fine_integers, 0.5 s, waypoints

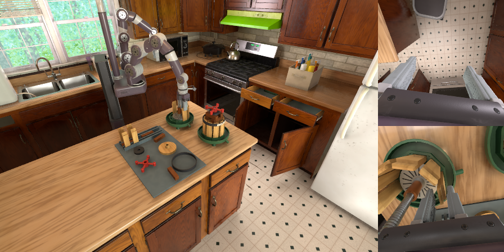R 332 -457 1070, 0 0 -100, 25 -97 0, 26. L 320 186 1272, 0 -1 -100, 1 100 -1, 94. Base. Camera -99 -1649 1777, 30 77 -57, 92 -38 -3
33248,-45738,107028,31131,3973,39,2583,31994,18646,127189,186,31378,-98,9400,0,0,0

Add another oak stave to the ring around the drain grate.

33025,-45731,107861,31134,3971,42,2583,32007,18628,127187,186,31372,-118,9400,-2,3,1
